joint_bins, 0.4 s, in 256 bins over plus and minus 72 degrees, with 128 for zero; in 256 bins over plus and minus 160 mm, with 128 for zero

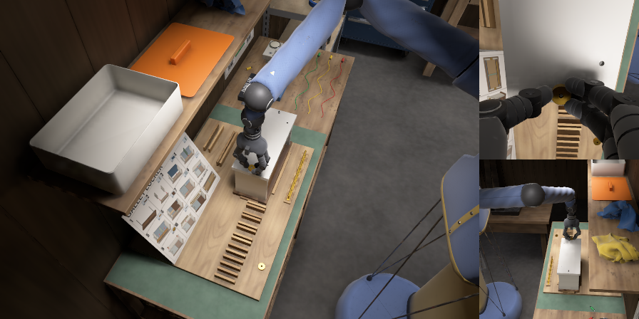R joints 108 29 -124 98 -63 11 -11, 799 -169 233, 0 0 -100, -98 19 0, 14, tips 0 -19 176, 15 17 177, -15 18 178. Torso joints 899. Base. Camera 660 635 1332, 14 -59 -79, -98 -21 -1

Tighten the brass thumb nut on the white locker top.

122 131 138 127 119 124 200 0 128 128 128 128 128 128 128 128 128 128 128 128 128
